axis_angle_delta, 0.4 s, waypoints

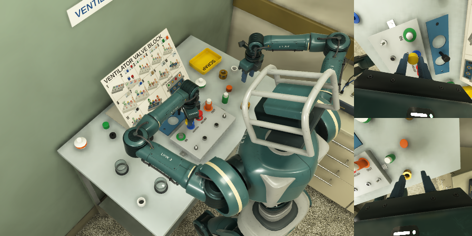R 440 -303 151, 0 -1 -100, 9 -100 1, 41. L 427 47 112, 0 -1 -100, 96 -28 0, 26. Base. Camera -213 564 1299, 47 -33 -82, -59 -81 -1

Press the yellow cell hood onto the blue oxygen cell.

right position: 0.0 0.0 0.0
left position: 1.0 -2.4 -0.5; rotation: -0.17 -0.53 0.83 0.9; gripper: 1.5
base: 0.0 0.0 0.0
